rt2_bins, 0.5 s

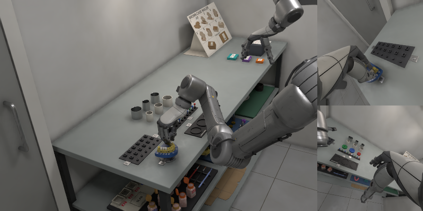R 515 -249 308, 0 0 -100, 100 0 0, 104, tips 9 -10 133, 25 112 135, 7 113 135, -11 113 131. L 658 146 71, 0 0 -100, -28 -96 0, 3, tips 16 -37 134, 17 -65 135, 7 -47 77, -10 -43 68. Base. Camera -137 938 843, 64 -60 -48, -72 -69 -8

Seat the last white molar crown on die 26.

0 128 128 128 128 128 128 0 128 128 128 128 128 128 128 128 128 128 128 128 137 143 148 128 127 91 229 127 133 128 127 124 128 128 128 130 128 128 129 128 128 128
